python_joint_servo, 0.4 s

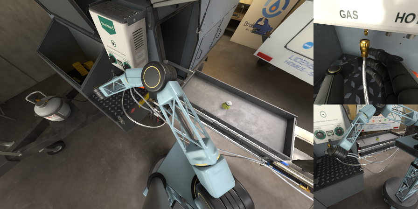R joints -62 65 41 79 64 -86 38, 365 866 1207, 91 26 -32, 26 -96 -2, 7, tips 0 -19 174, 30 13 179, 0 11 178, -30 10 179. Torso joints 717. Base. Camera -7 245 1853, 41 31 -86, 61 -79 0
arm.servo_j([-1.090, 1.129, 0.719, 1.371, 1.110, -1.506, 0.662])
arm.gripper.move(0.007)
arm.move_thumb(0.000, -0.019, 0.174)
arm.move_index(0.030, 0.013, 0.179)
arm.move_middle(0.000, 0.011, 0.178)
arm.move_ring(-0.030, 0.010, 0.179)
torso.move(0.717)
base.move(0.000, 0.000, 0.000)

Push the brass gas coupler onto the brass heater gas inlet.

arm.servo_j([-1.082, 1.118, 0.719, 1.368, 1.110, -1.502, 0.657])
arm.gripper.move(0.000)
arm.move_thumb(0.000, 0.014, 0.156)
arm.move_index(0.030, -0.008, 0.169)
arm.move_middle(0.000, -0.008, 0.168)
arm.move_ring(-0.030, -0.012, 0.168)
